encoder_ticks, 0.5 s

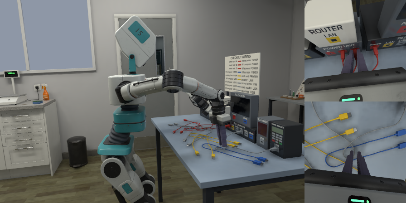R joints 108 44 -122 89 -81 64 27, 545 -269 41, 14 3 -99, 25 -97 1, 14. L joints 98 22 -120 87 -131 58 97, 669 146 44, 69 12 -71, 17 -98 0, 12. Torso joints 324. Base. Camera 192 -1325 444, -1 99 -15, 100 0 -5
3273,2543,659,3062,1132,2776,2354,14,3164,2295,677,3036,556,2711,3150,12,324,0,0,2048

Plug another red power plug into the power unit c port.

3236,2537,658,3050,1116,2745,2313,14,3163,2298,680,3044,544,2716,3160,0,324,0,0,2048
